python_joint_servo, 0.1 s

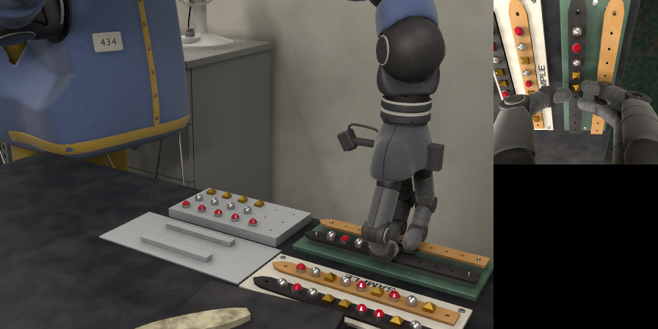R joints 114 17 -127 73 -68 30 46, 946 -148 27, 0 0 -100, -15 99 0, 11, tips 0 -18 159, 15 17 161, -15 14 159. Torso joints 443. Base. Camera 1312 -801 396, -66 68 -32, 72 70 0
arm.servo_j([1.985, 0.298, -2.221, 1.271, -1.181, 0.519, 0.801])
arm.gripper.move(0.011)
arm.move_thumb(0.000, -0.018, 0.159)
arm.move_index(0.015, 0.017, 0.161)
arm.move_middle(-0.015, 0.014, 0.159)
torso.move(0.443)
base.move(0.000, 0.000, 0.000)

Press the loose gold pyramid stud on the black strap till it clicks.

arm.gripper.move(0.014)
arm.move_thumb(0.000, -0.019, 0.158)
arm.move_index(0.015, 0.017, 0.160)
arm.move_middle(-0.015, 0.017, 0.160)
